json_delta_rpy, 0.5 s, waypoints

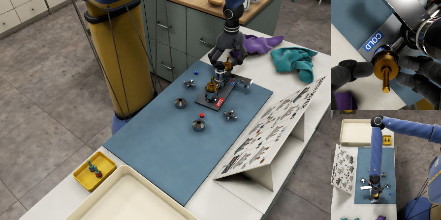R 597 110 92, 1 -1 -100, -52 -86 0, 35, tips 0 -30 158, 15 27 159, -15 27 160. Camera 1189 -670 885, -54 39 -74, 64 76 -7

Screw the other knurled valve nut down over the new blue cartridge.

{"arm": {"position": {"x": -0.7, "y": 0.5, "z": -2.4}, "rotation": {"roll": 0.2, "pitch": 0.1, "yaw": -7.6}, "grip": 0.10, "thumb": {"thumb_x": 0.0, "thumb_y": 9.8, "thumb_z": -3.1}, "index": {"index_x": 0.0, "index_y": -6.2, "index_z": -2.0}, "middle": {"middle_x": 0.0, "middle_y": -6.6, "middle_z": -2.1}}}
